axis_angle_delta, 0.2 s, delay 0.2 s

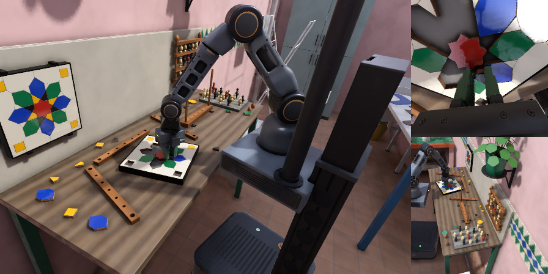R 347 287 50, 1 1 -100, -29 -96 -1, 19. Base. Camera -200 799 561, 52 -69 -50, -76 -64 10

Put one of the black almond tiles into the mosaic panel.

position: 0.1 0.1 -0.4; rotation: -0.49 -0.80 -0.35 0.1; gripper: 0.0
